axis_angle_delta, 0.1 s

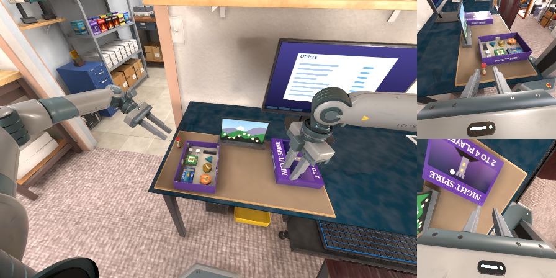R 504 -197 117, 0 0 -100, -93 -36 0, 36. L 623 306 93, -9 -80 -59, -99 3 11, 38. Base. Camera 135 17 586, 70 14 -70, 19 -98 0

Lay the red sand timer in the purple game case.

right position: 0.0 0.0 0.0; rotation: 0.70 0.72 -0.04 0.1
left position: 1.2 1.0 -2.5; rotation: -0.53 -0.70 -0.47 8.4
base: 0.0 0.0 0.0
